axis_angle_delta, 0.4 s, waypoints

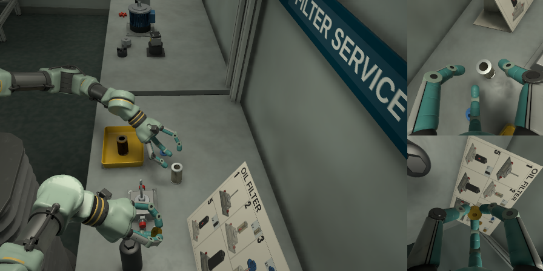R 548 -211 239, 74 0 -67, 67 -12 73, 20, tips 0 -19 145, 16 9 145, -15 8 145. L 633 155 111, 65 -40 -64, -52 -85 0, 61, tips 0 56 147, 26 -15 146, -26 -15 146. Base. Camera 521 -607 931, 20 70 -68, 98 -19 10

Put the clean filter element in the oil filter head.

right position: 0.0 0.0 0.0; rotation: 0.99 0.15 -0.03 0.1; gripper: 0.5; thumb: -0.1 1.3 -0.7; index: -1.7 -0.8 -0.9; middle: 1.8 -1.0 -1.1
left position: 2.2 -1.6 -6.3; gripper: 6.1; thumb: 0.0 0.1 0.0; index: -0.1 0.1 0.0; middle: 0.0 0.0 0.0
